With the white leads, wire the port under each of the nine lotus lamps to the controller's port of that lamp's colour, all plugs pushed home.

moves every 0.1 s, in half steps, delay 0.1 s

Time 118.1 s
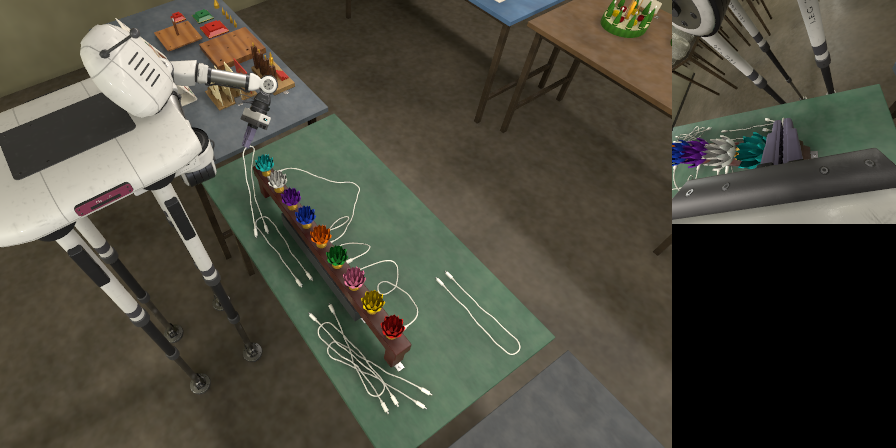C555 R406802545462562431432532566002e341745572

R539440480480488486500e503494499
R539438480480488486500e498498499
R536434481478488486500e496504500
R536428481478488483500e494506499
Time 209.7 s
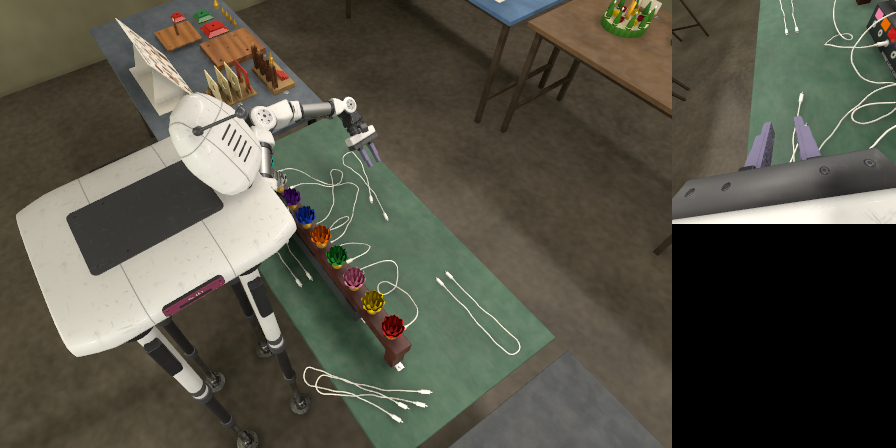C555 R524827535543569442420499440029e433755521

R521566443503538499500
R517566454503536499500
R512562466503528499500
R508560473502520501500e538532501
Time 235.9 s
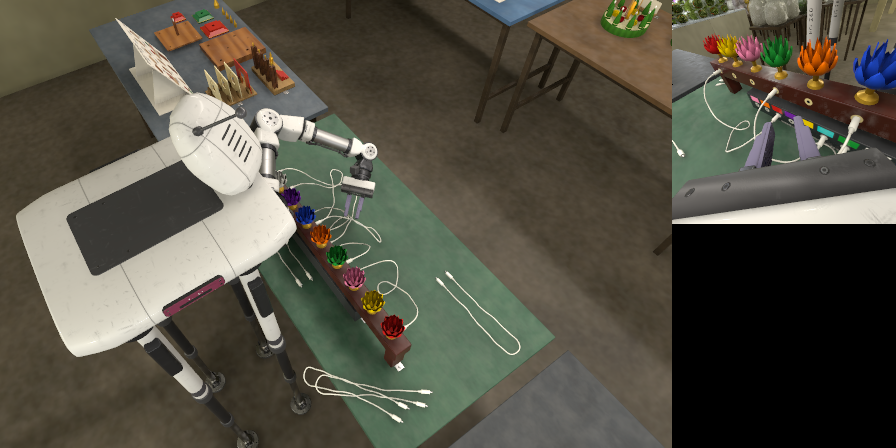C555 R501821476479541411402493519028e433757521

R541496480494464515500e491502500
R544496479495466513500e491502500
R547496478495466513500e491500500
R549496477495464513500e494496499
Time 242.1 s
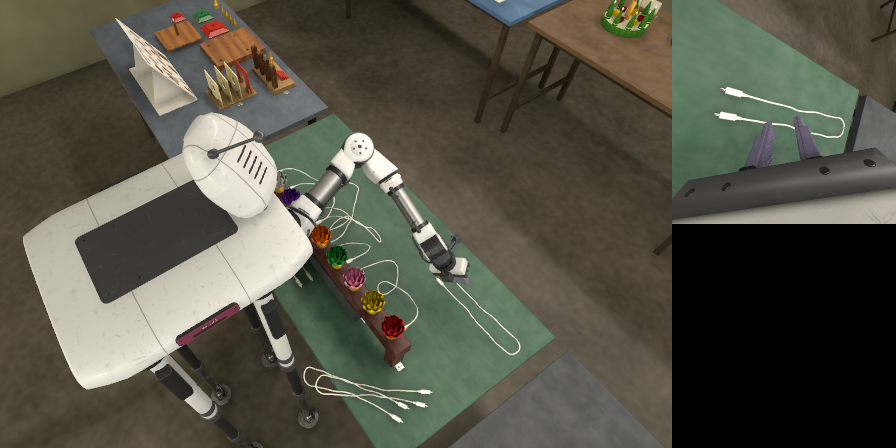C555 R589842426549587498582454466028e505749485

R500518496506474526500
R497514498510472526500
R493512501514472524500
R492510502516472520500
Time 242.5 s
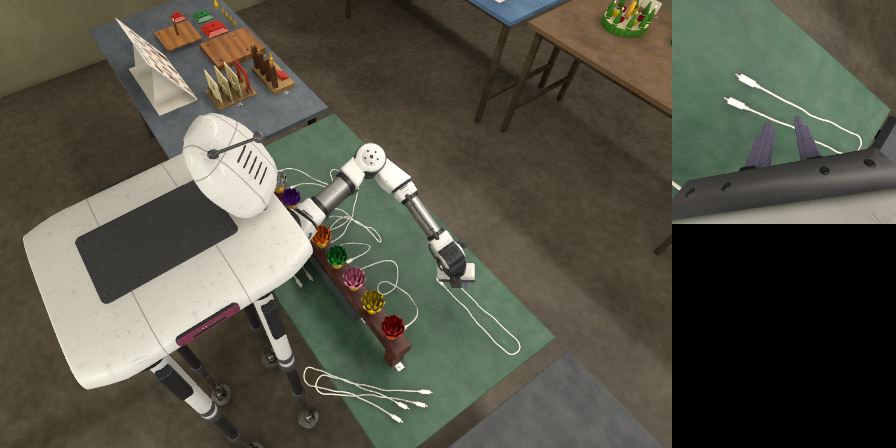C555 R589845425529595509595473483028e514753477

R491508504519472520500
R491504504521474516500
R489504503523474515500e536498444
R491504504523474515500e535498442
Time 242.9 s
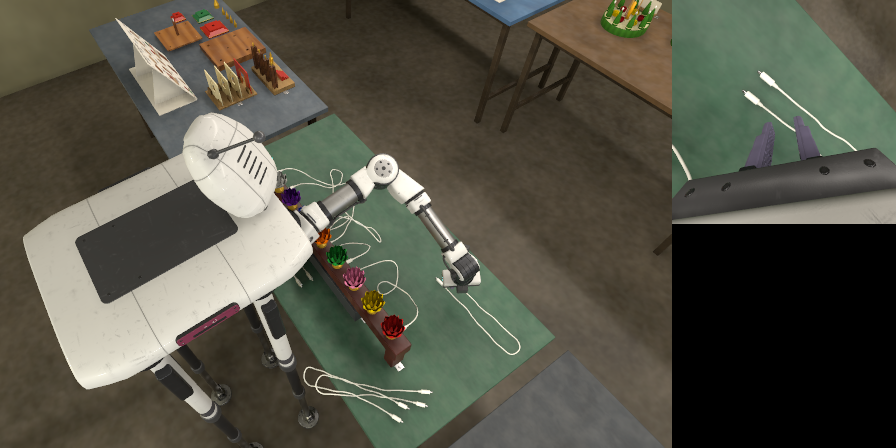C555 R587847426510595528599489503028e524753464

R493502501524474514500e535508442
R493504501525474512500
R493506501527474513500
R495506502525474512500
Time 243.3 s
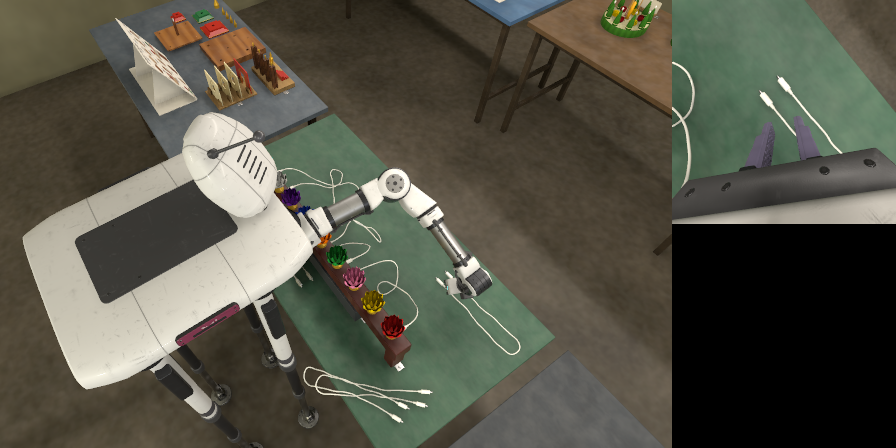C555 R585848426495590544598497519028e530755455

R495506502524476511500
R495506502524478511500
R496508500522480510500
R496510500517484507500
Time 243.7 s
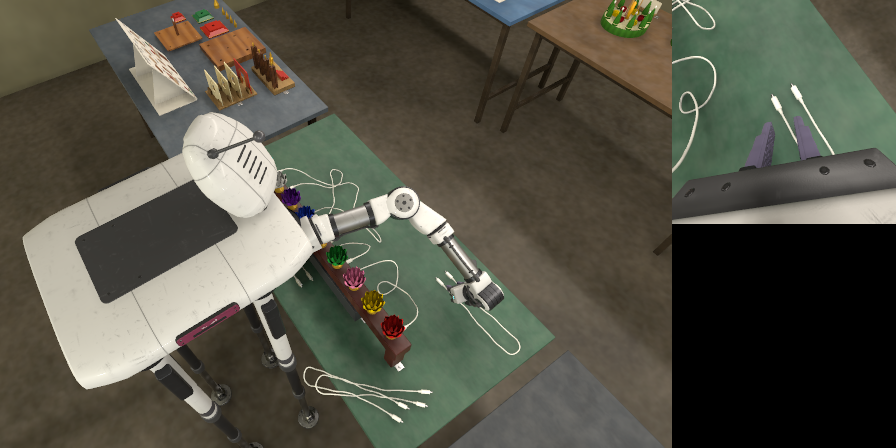C555 R584849426478579557593500536028e535761444

R496512503513486505500
R496512503510490503500
R499512502505494503500
R499508502503498502500e501504489
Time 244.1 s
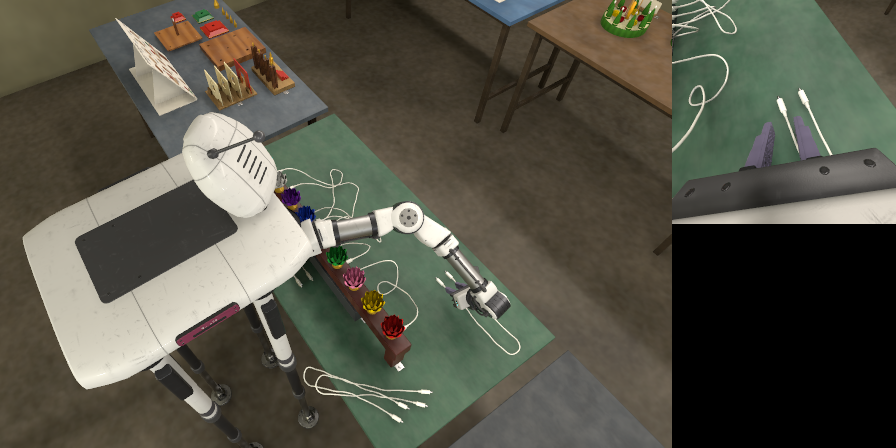C555 R584851426468572562589500546028e538767437

R499506502
hold
hold
hold
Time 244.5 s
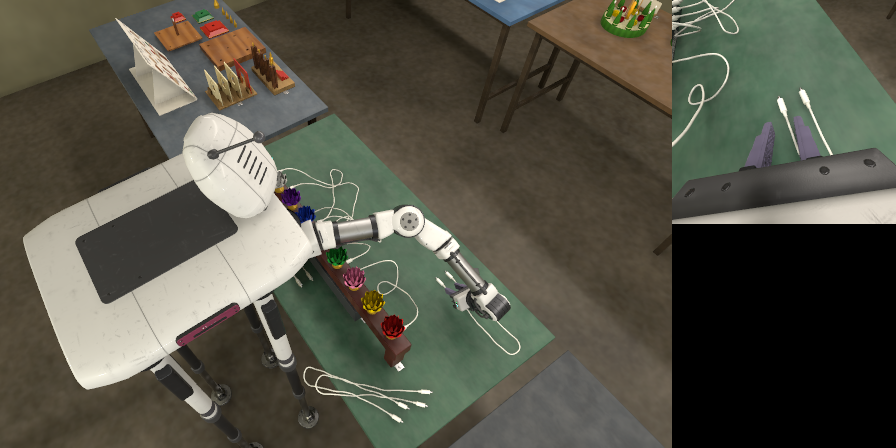C555 R583852427467571562588500547028e538768435

R499504506
R494508515500496500500
R487514527500490500500
R483520534500484500500
R483526534500480500500
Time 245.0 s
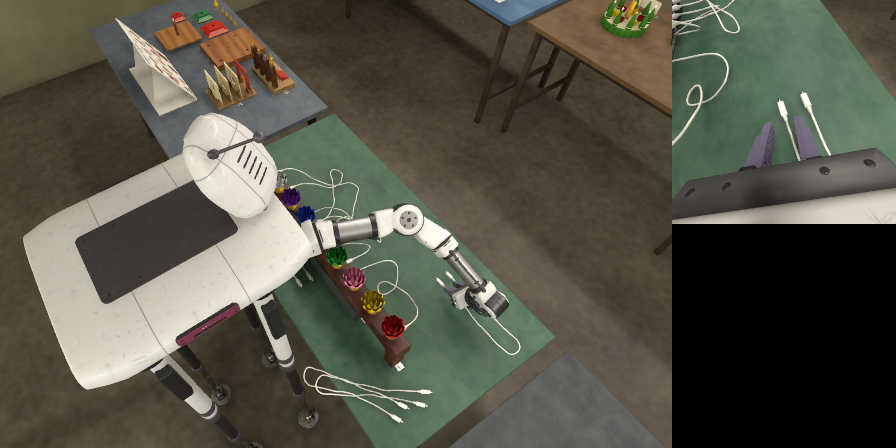C555 R582854430465571561587500550028e538769438

R483528530500482500500
R486526522500490500500e498512512
R489522515e499504506
R493516508
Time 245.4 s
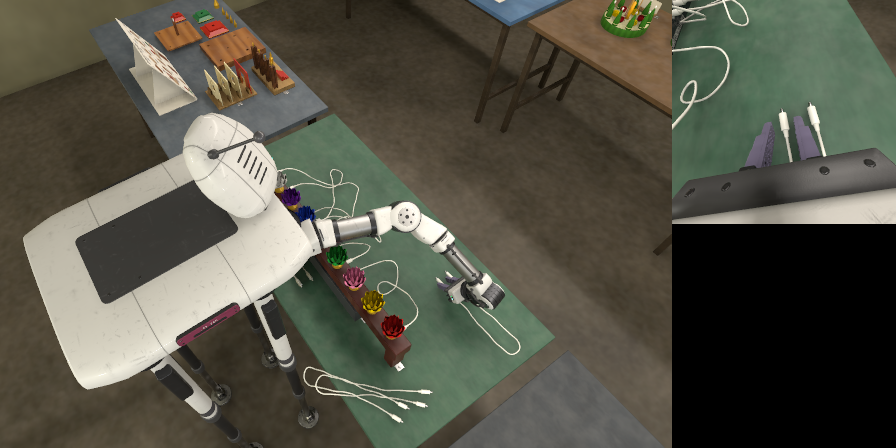C555 R578860436458571557580500560028e537773442

R496512507
R498508503
R499506502
R499506502500500500472
hold
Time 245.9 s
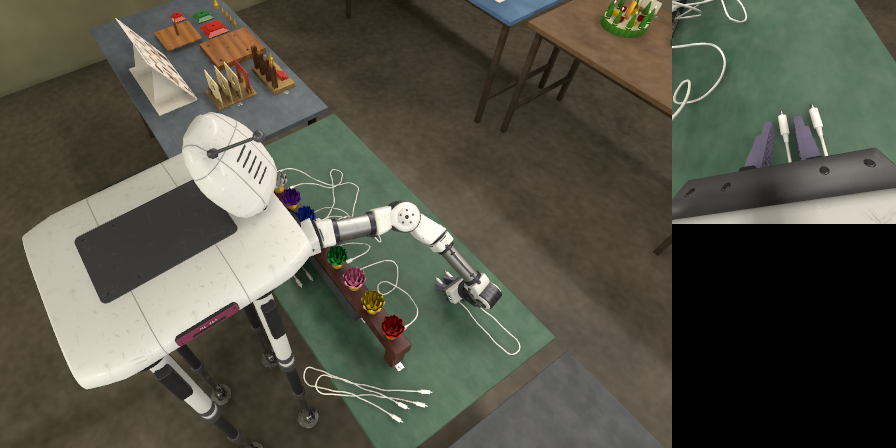C555 R577862437458571557580500560028e536773443

hold
hold
hold
hold
hold
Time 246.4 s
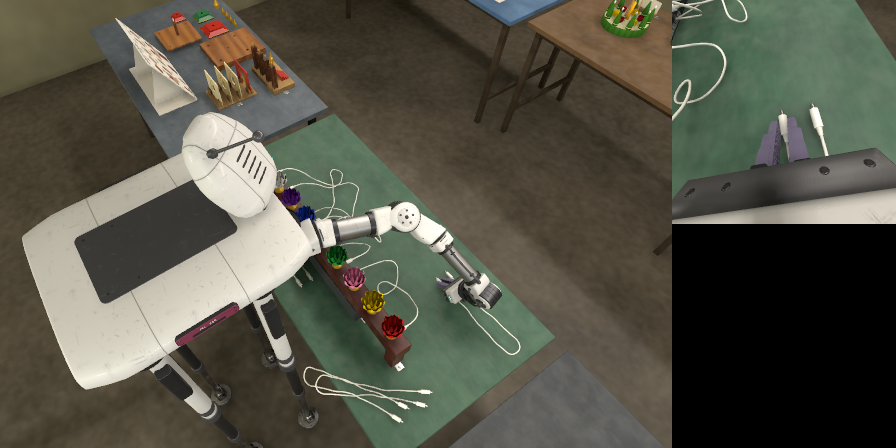C555 R577862437458571557580500560010e536773443

hold
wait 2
R500496504498500499500
R498486503497498496500
R496474503494492490500
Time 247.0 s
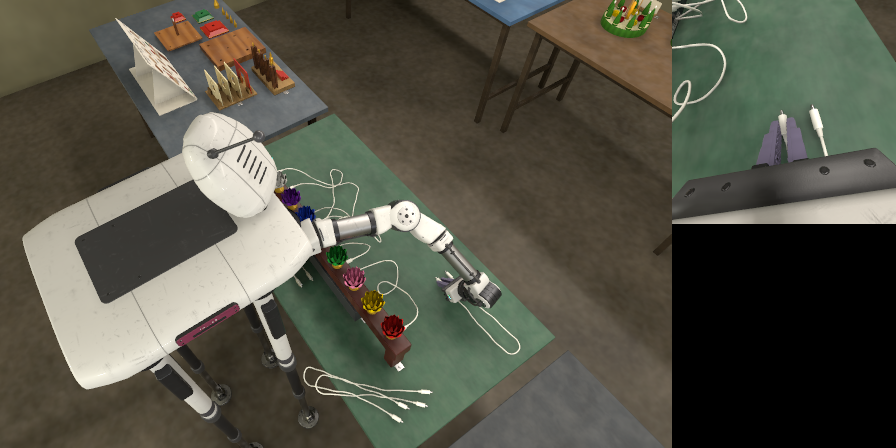C555 R577862438458571556580500560009e536773444

R495468502492488486500
R491470504488482484500
R488474505486476483500e477464549
R484474505486472485500e470464554
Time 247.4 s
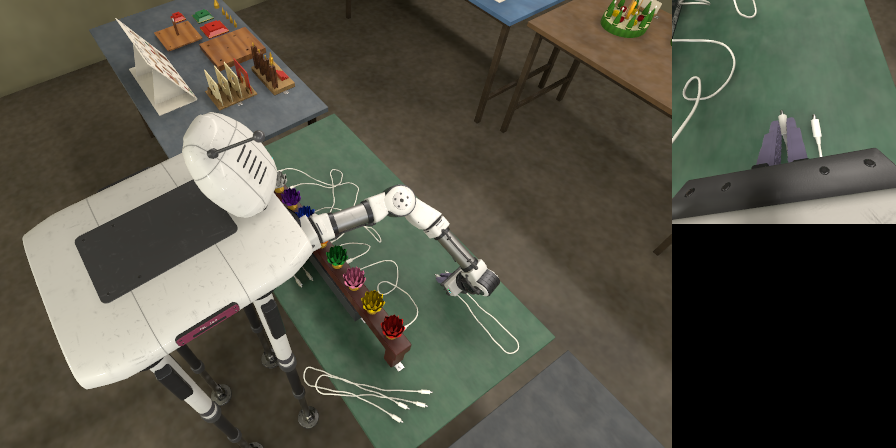C555 R575856438461579547573496568009e533767452

R479468504486468488500e472470551
R474464506490466494500e473474544
R468458507492464502500e475476536
R465454510495464509500
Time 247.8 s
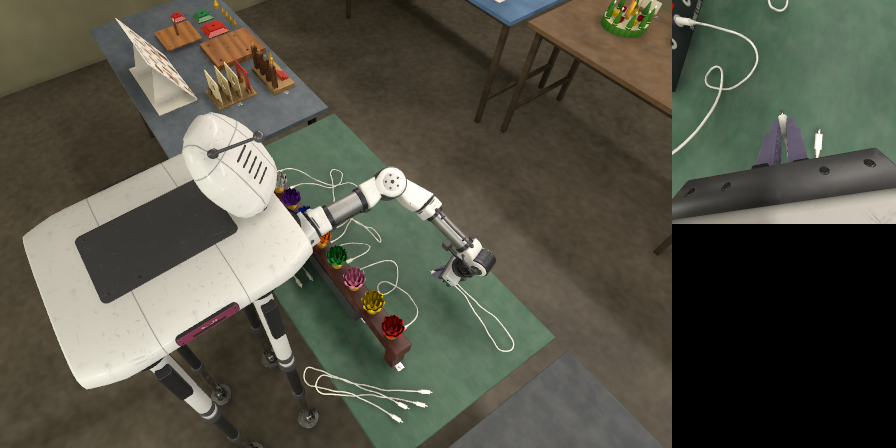C555 R569847440456585528551498586009e525758464

R459452511496466511500
R453454515494466510500
R448456519492466509500
R443462523488466509500e450476552
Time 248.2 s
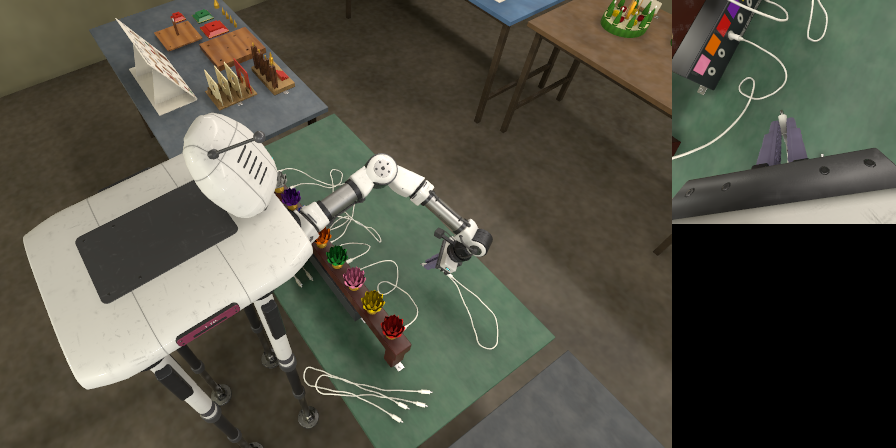C555 R561838442446583514531504595009e520755470

R441466527485466510500e444478555
R437474531484466512500e437488559
R433482533486468513500e436496556
R427490539488470516500e434500552
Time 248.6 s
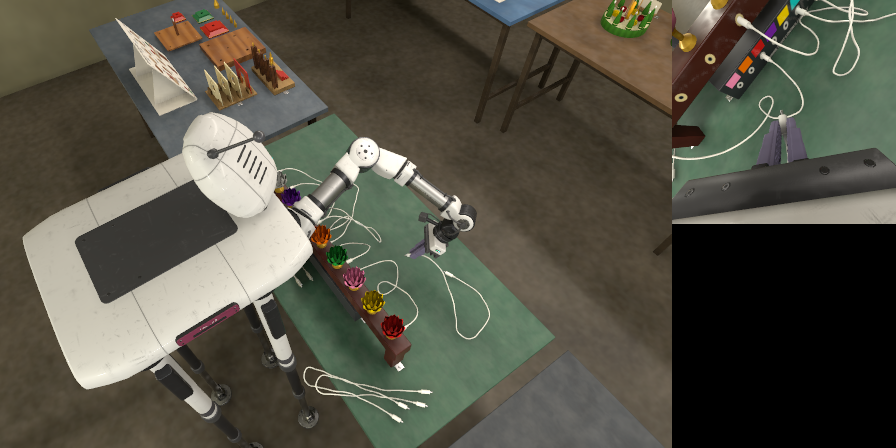C555 R546832448439579488502517599009e504750485

R422494545489470519500e433502550
R418500552489470519500e427502548
R418504557491472516500e423500544
R416514556497476514500e424502538
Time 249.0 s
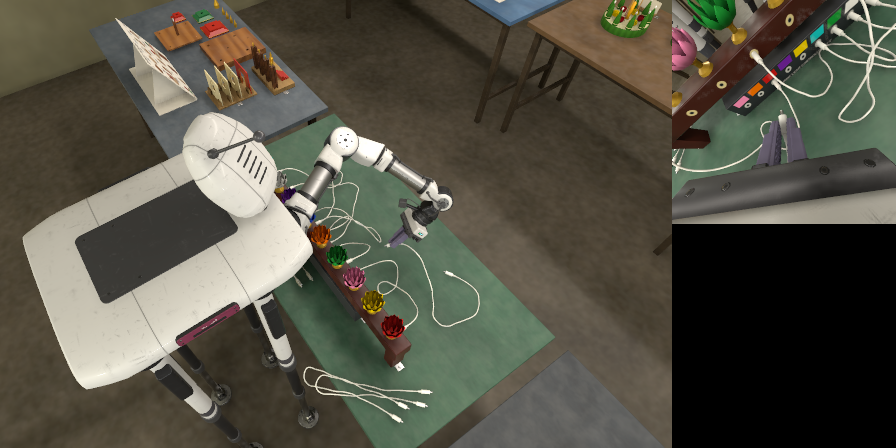C555 R530831457435570470481523595009e493750493

R415526549501478514500e430504532
R416542531507478513500e437508527
R422556511515476511500e436528528
R439560491519474506500e449528522
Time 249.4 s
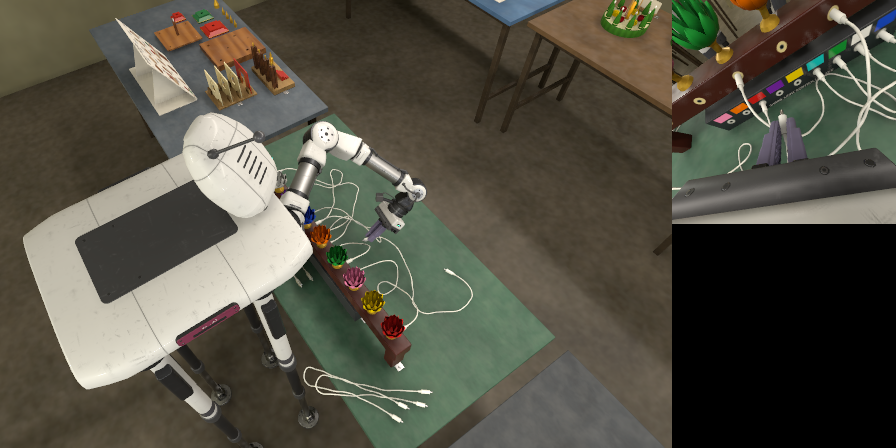C555 R512838466435564460462518591009e477751501

R455558477520474505500e468516512
R470552472520480502500
R478546469516484500500
R484538475511490497500
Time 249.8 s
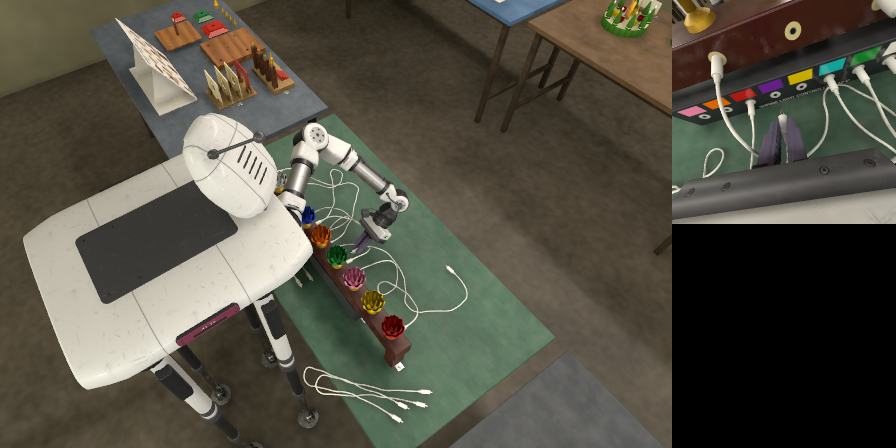C555 R503850460439568459447503585009e469756504

R486530483506494497500
R490520490
R495514493
R497508496502500501500
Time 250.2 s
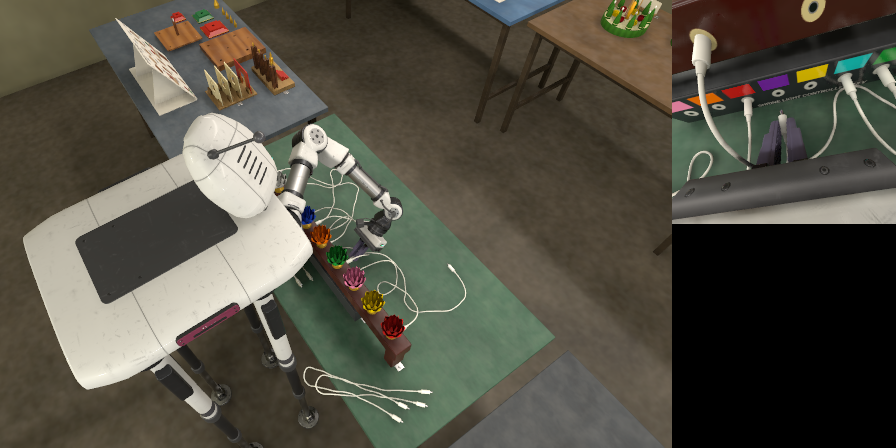C555 R500856457442571460444501583009e468758504

hold
hold
hold
hold
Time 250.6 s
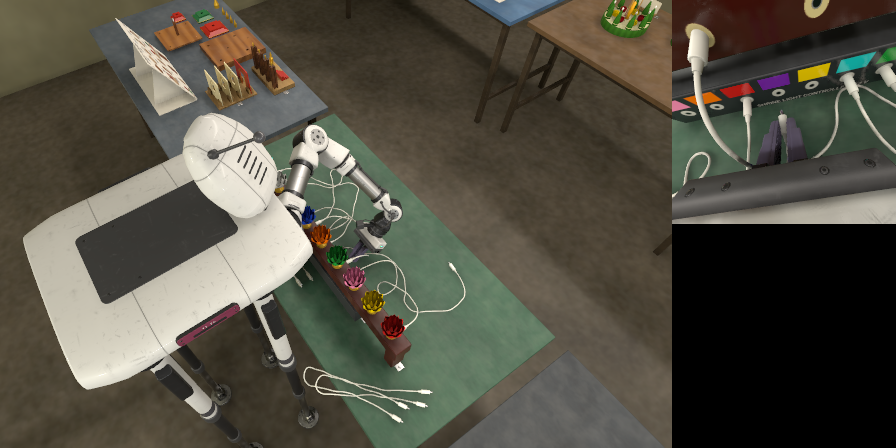C555 R500856457441571460444500583009e469758504

hold
hold
hold
hold
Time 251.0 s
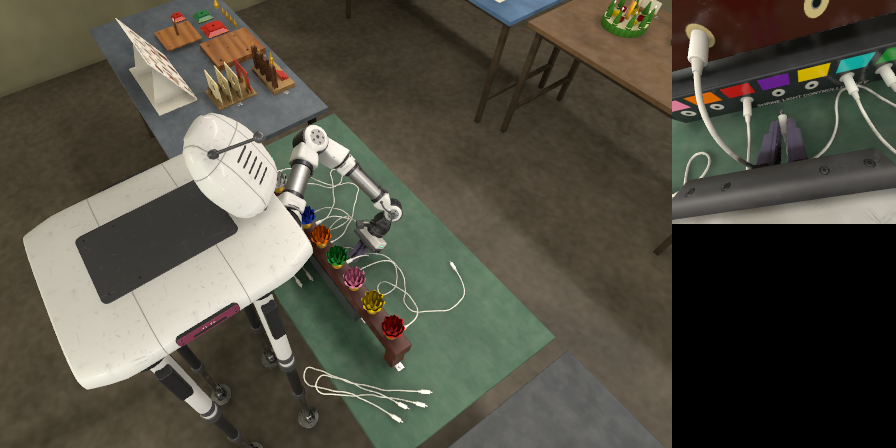C555 R500856457441571460444500583009e469758504

hold
hold
hold
hold
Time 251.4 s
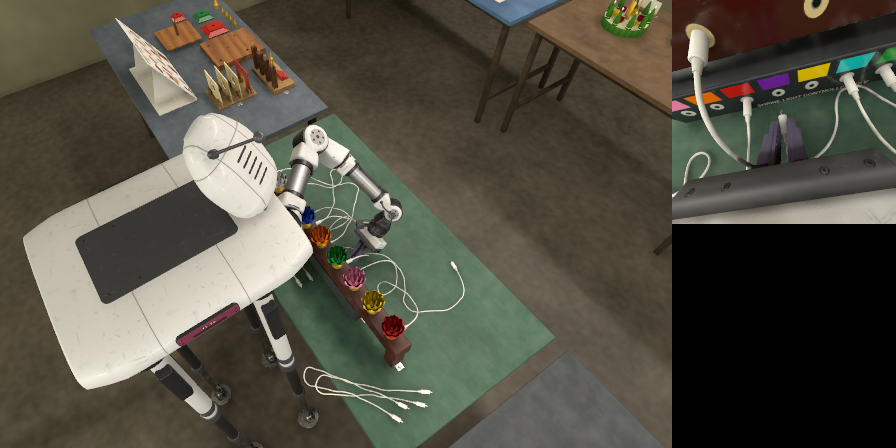C555 R500856457441571460444500583009e469758504

hold
hold
hold
hold
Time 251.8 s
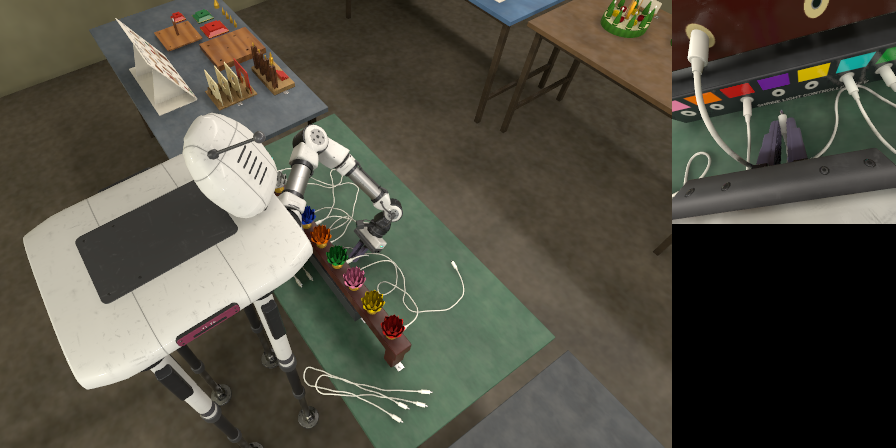C555 R500856457441571460444500583009e469758504

hold
hold
hold
hold
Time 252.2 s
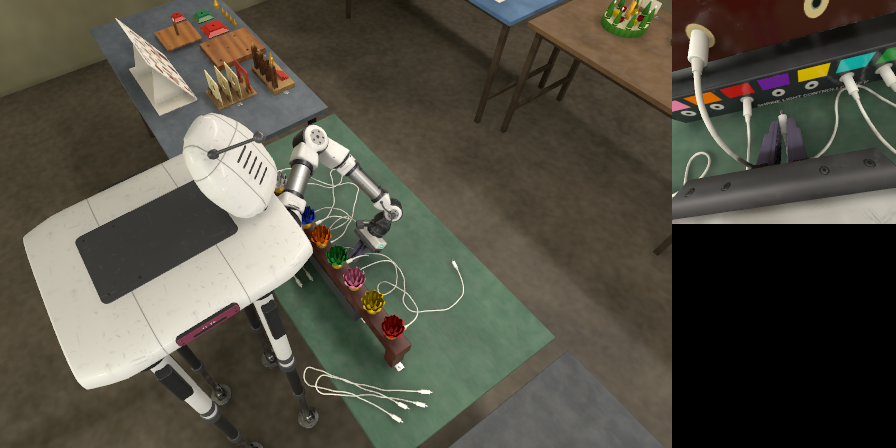C555 R500856457441571460444500583009e469758504

hold
R493498496501500498500
R488496493
R486494492501500498500
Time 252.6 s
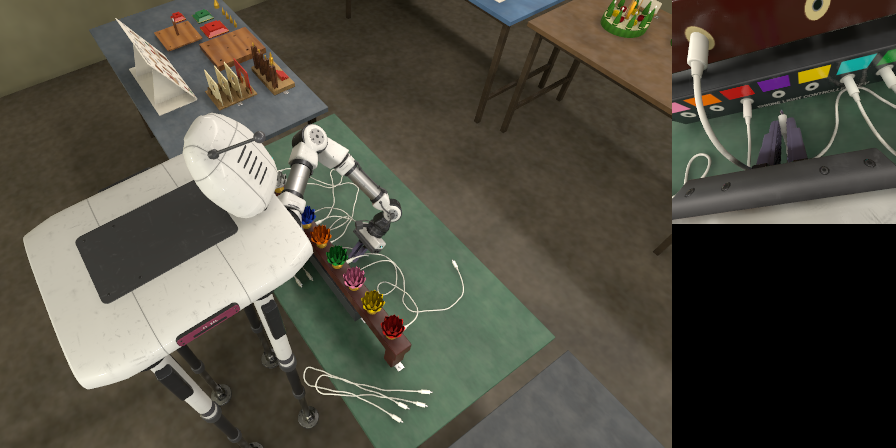C555 R499856456442571461444500583009e468758504

R485494489e494486499
R485496489501500498500
R486498492
R488500493
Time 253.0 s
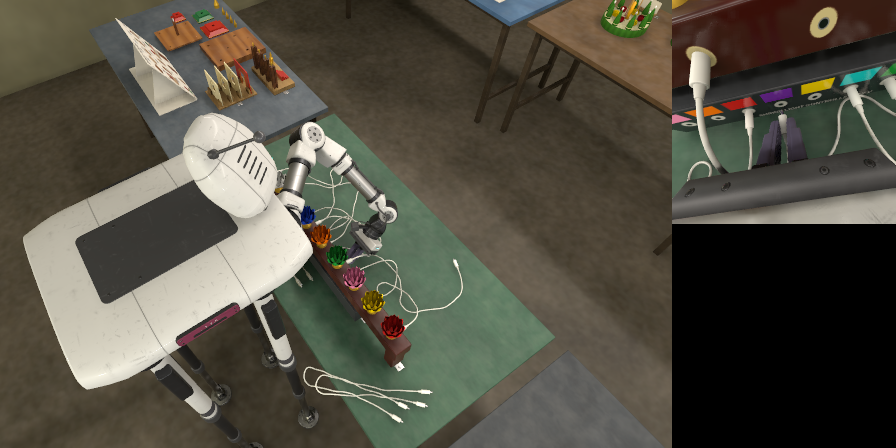C555 R496855454443572461444500583009e466755504

R488500493
R488500493
R488500493
R486500492
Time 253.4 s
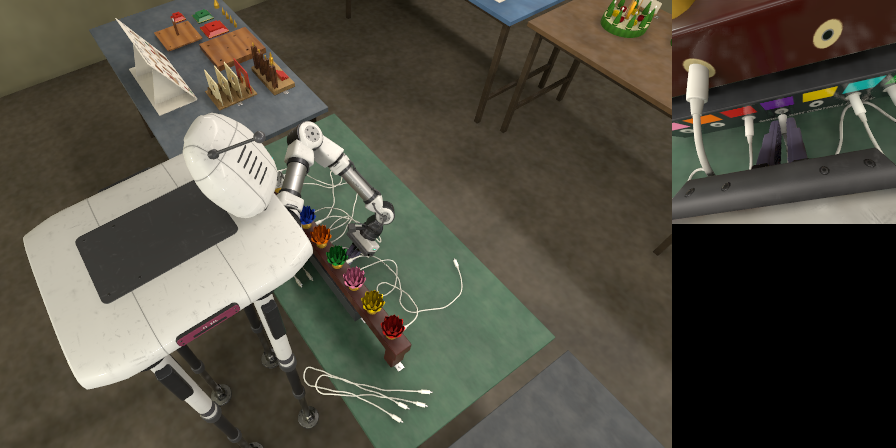C555 R494855453443573461443500582009e465755505

R483500490
R480500486
R477500485e488514505
R473500483e479522509
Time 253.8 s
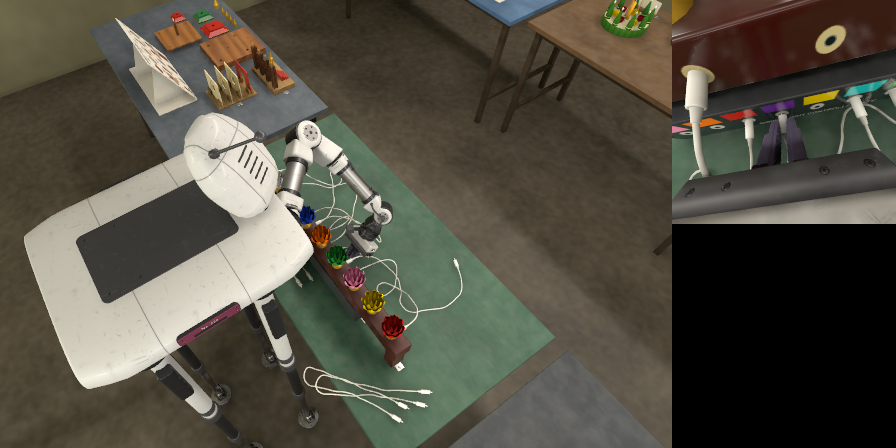C555 R493855452444574462443500582009e464754505

R475500484e479522509
R475500484
hold
R482500487
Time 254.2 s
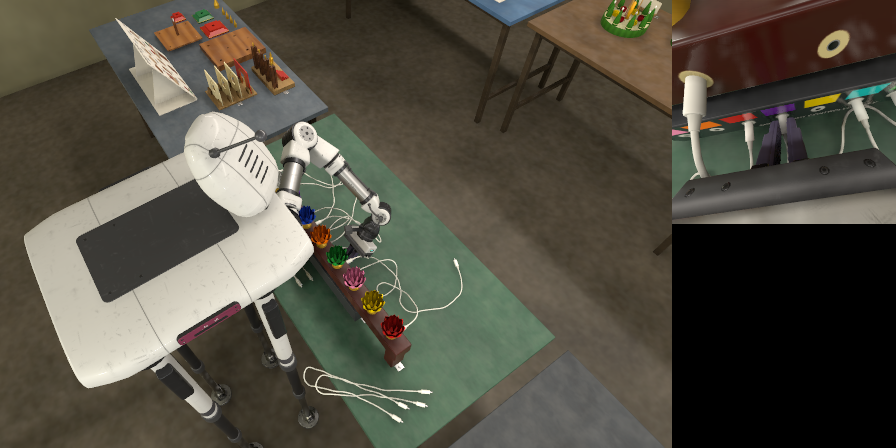C555 R492855452445575462443500582010e460757506

R488500493
R495500497
R500498500
R502498501
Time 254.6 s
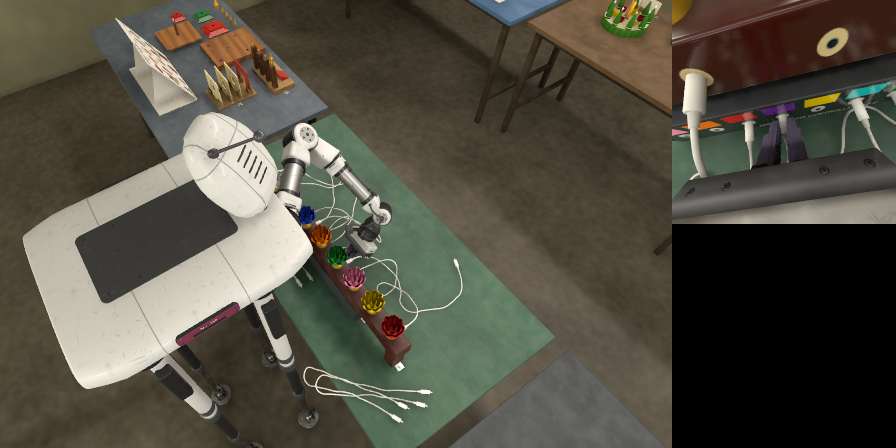C555 R492855452444573462443500583010e461758506

R503498504
hold
hold
R500500500
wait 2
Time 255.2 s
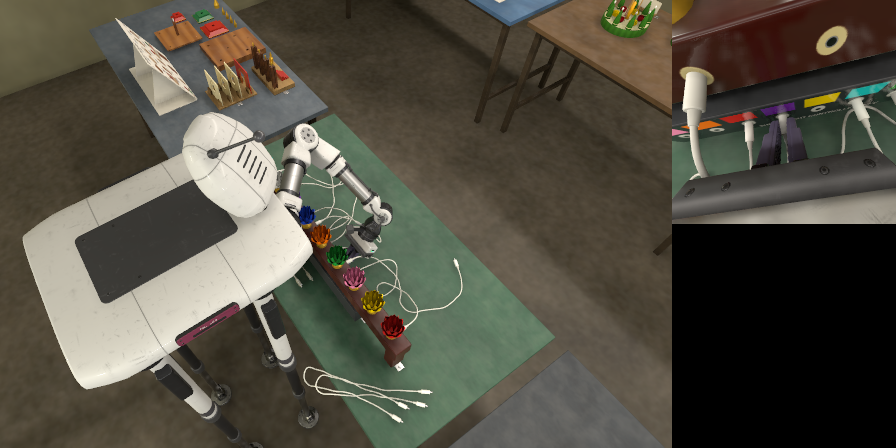C555 R492855452443572461444500583010e462759506

hold
R500500500500500500519
hold
hold
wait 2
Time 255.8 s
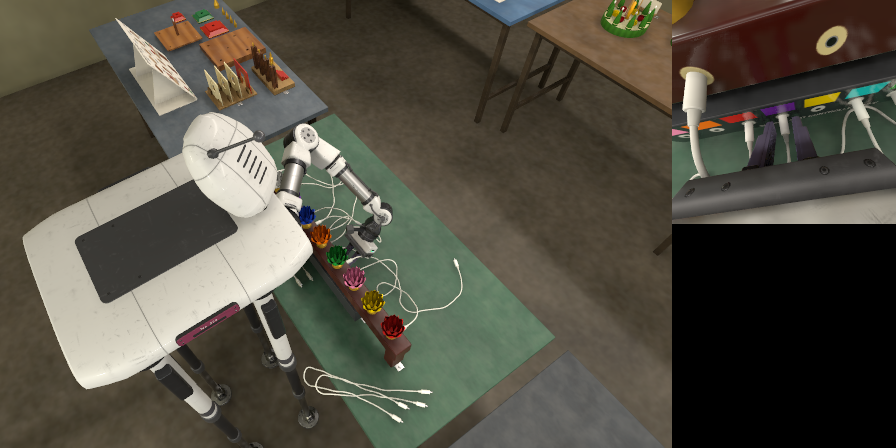C555 R492855452443572461444500583029e462759506

hold
R503498502
R509490508
R517480514498502499500
R521472519498506499500
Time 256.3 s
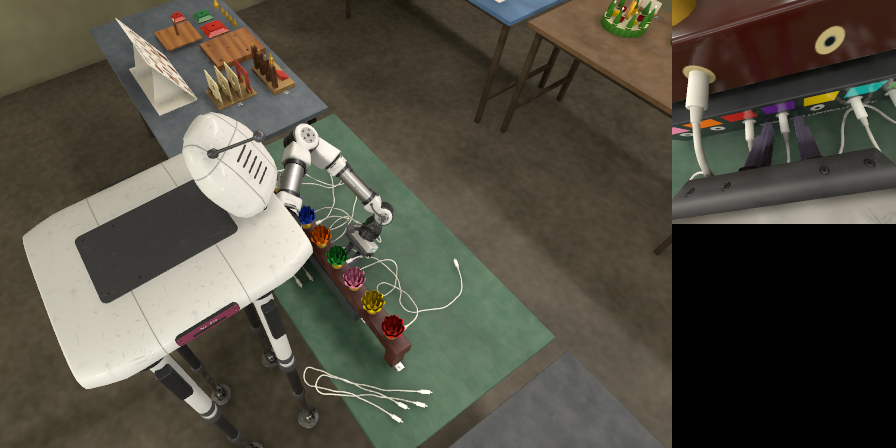C555 R494854453443572461444500583029e462758506

R526464526497512498500
R532454532495520497500
R539446533492526493500e522472489
R544444532491532492500
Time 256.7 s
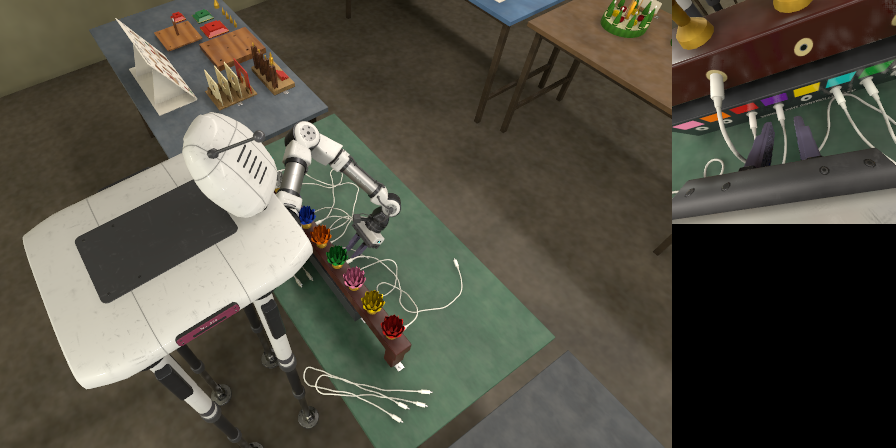C555 R499847458441572464451503587029e463755505

R552444527491534492500
R565448516491534491500
R578454505492534489500
R587466496497534489500e570494477
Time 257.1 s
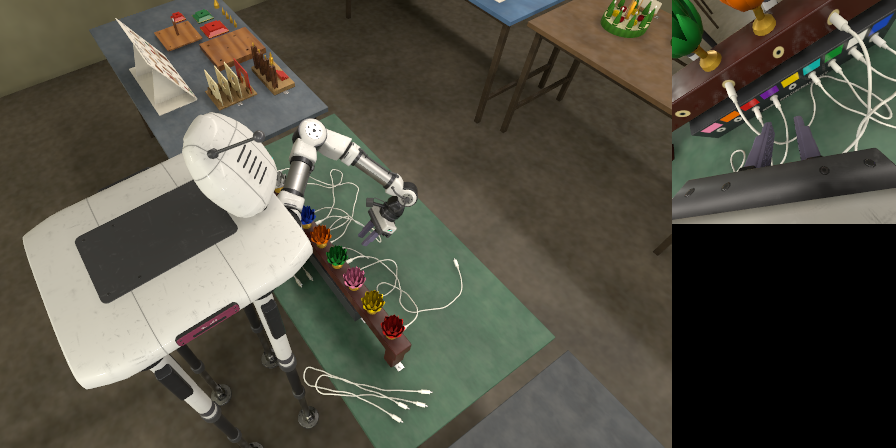C555 R510835464438574474474512596029e470751502

R589478488502534488500e576492471
R588490485506534485500e572496469
R583500487509532484500e569498468
R580504488511532485500e563498466
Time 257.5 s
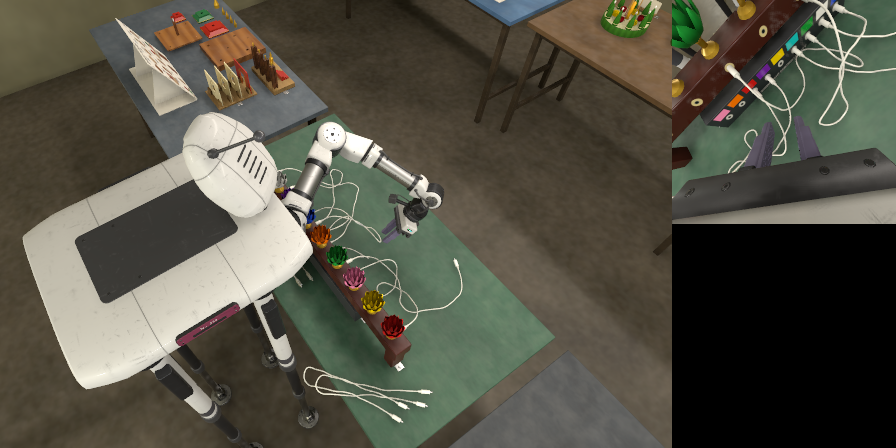C555 R532830462442581492504512599029e489750495

R578504489511532485500e559498464
R575502489509534484500
R573500488509534484500
R573500488508534486500
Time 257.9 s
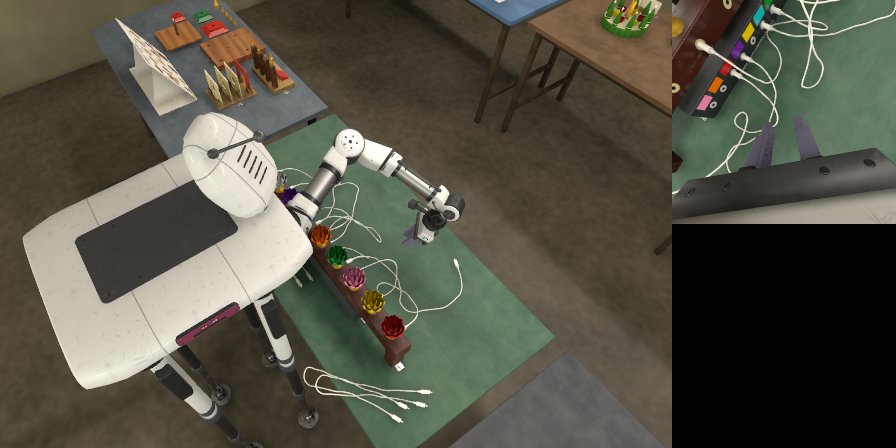C555 R546830460450586509526504597029e499750489

R573500488509534489500
R570500486509534491500e547496457
R568500485510534494500
R568502485510536494500
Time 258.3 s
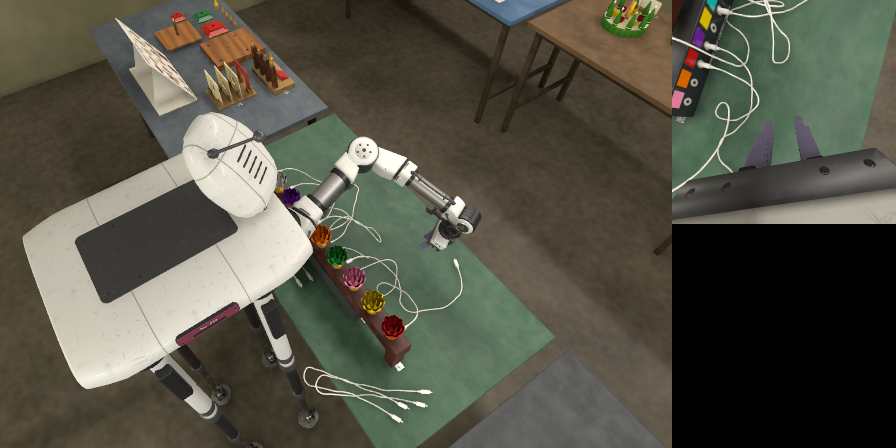C555 R562830458461588526549496587029e509750481

R567508483511536497500
R568514481510536499500
R566520480508536498500e541514452
R565526479507536499500e538518453
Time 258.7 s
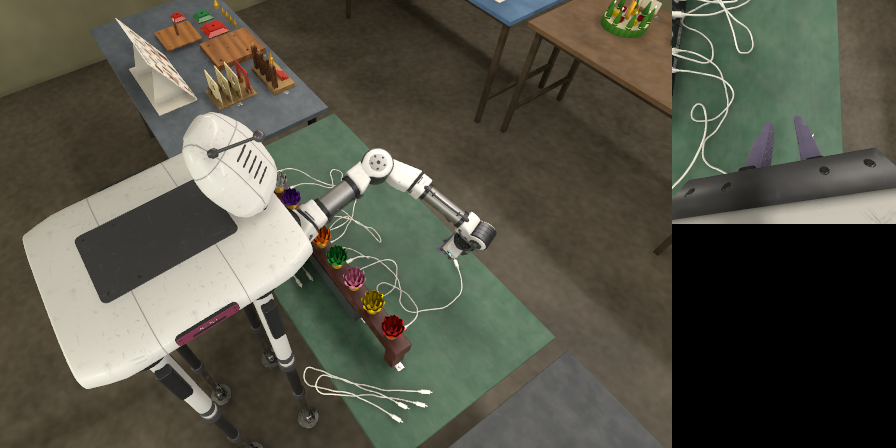C555 R577831454472586542570489570029e519753471

R558530478507536504500e536522452
R551534478509534508500
R544532479512532511500
R535532478514530515500
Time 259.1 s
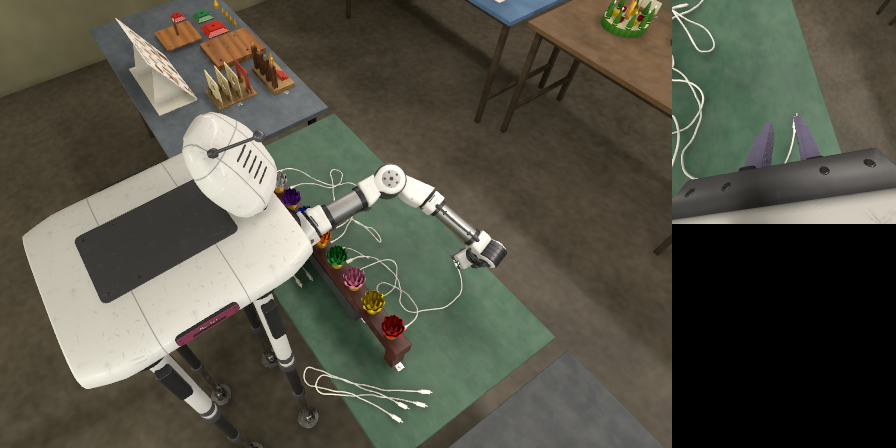C555 R591839449482582554588489546029e530759457

R530530480516526516500
R523534483514520517500
R517536486512516516500
R509536491509510509500
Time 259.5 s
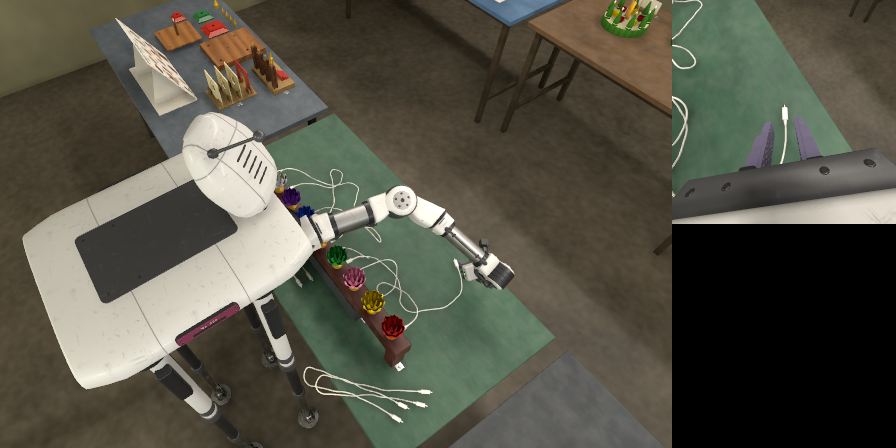C555 R597844446483575564595496530029e534766448

R504530497504506505500
R500522500
R500514500502500501500
R502508501
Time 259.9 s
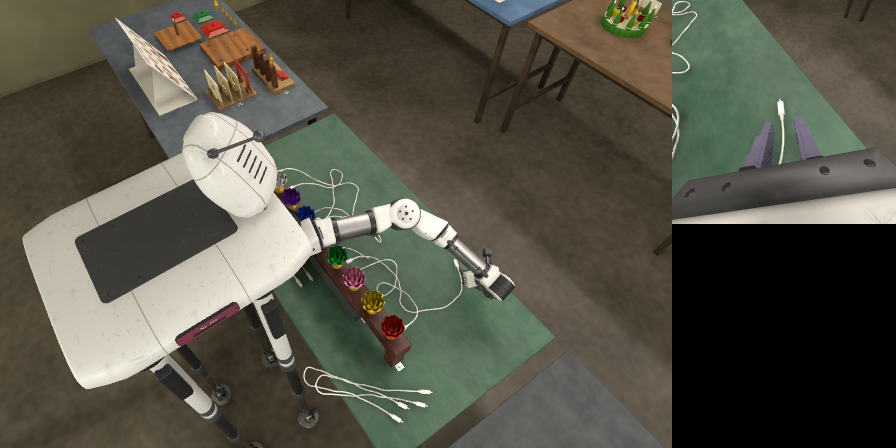C555 R598851445482571568597500525029e536771443

R500504500500500500500e499496497
hold
hold
R500500500
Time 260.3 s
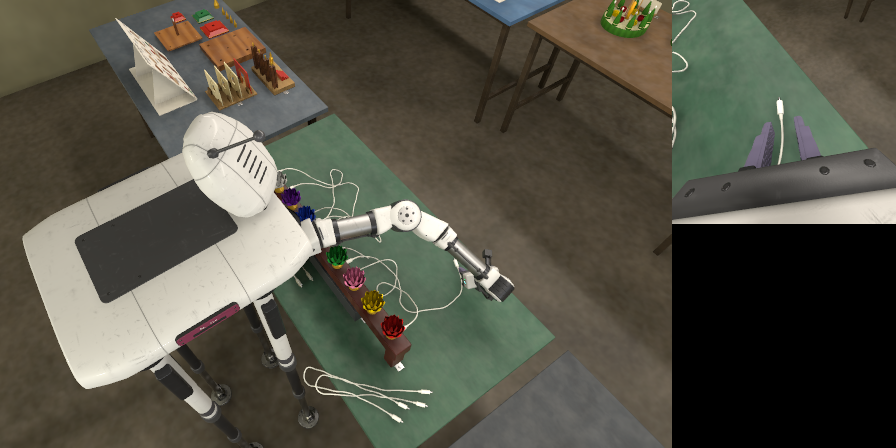C555 R598852445482571569597500525029e537772442

hold
R498500503
R495504509
R491510516500502500500
R487518527500506500500
